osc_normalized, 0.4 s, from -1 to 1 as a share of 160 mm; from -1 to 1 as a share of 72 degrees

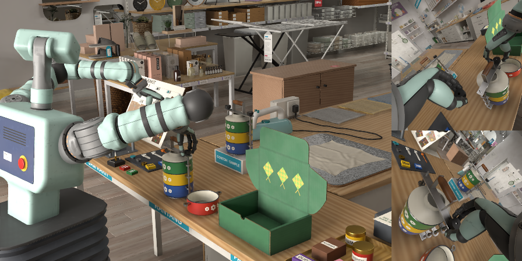R 496 -173 183, 0 0 -100, 98 18 0, 30, tips 13 18 104, 18 60 105, 3 61 106. L 534 17 273, -15 -20 -97, -81 59 0, 18, tips 13 -23 105, 18 -53 105, 4 -54 105. Base. Camera -775 -1477 812, 68 67 -29, 69 -72 -4

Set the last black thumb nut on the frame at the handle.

[0.002, -0.004, -0.004, 0.000, 0.000, 0.000, 0.24, 0.000, 0.000, 0.000, 0.000, 0.000, 0.000, 0.000, 0.000, 0.000, -0.034, -0.312, -0.293, 0.001, -0.003, -0.073, 0.92, 0.010, -0.007, 0.000, 0.000, 0.000, 0.000, 0.000, 0.000, 0.000, 0.000, 0.000, 0.000]
